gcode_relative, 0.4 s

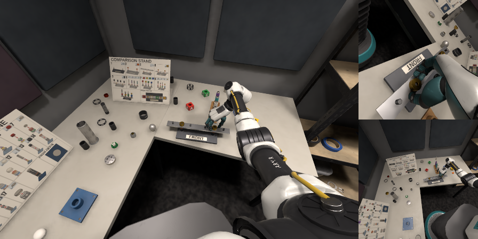R 505 -380 84, 0 0 -100, 9 100 0, 36, tips 15 21 125, 24 72 126, 6 72 126, -10 40 66, -22 39 59. Base. Head -18 48. Camera 68 -30 736, 63 -20 -75, -31 -95 0

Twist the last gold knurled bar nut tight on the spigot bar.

G91 G1 X0.0 Y0.0 Z0.0 A0.0 B0.0 C0.0 S8.8
M100 (thumb) 0.2 7.0 0.0
M100 (index) 0.0 -8.1 0.0
M100 (middle) 0.0 -7.9 0.0
